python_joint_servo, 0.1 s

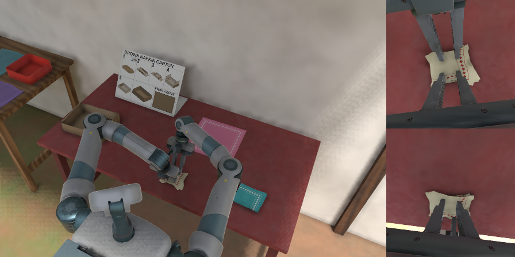R joints 91 -1 -90 63 -70 99 -114, 582 92 829, -36 -1 -93, 1 -100 1, 27. L joints 95 31 -94 131 72 -90 101, 524 94 829, 35 0 -94, 1 -100 0, 27. Torso joints 547. Base. Camera -333 -410 2158, 65 30 -70, 43 -90 2
right.servo_j([1.588, -0.023, -1.579, 1.108, -1.220, 1.733, -1.991])
right.gripper.move(0.027)
left.servo_j([1.658, 0.533, -1.647, 2.279, 1.253, -1.566, 1.769])
left.gripper.move(0.027)
torso.move(0.547)
base.move(0.000, 0.000, 0.000)

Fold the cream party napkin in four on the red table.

right.servo_j([1.583, -0.025, -1.581, 1.103, -1.224, 1.729, -1.994])
left.servo_j([1.654, 0.530, -1.652, 2.277, 1.244, -1.566, 1.770])
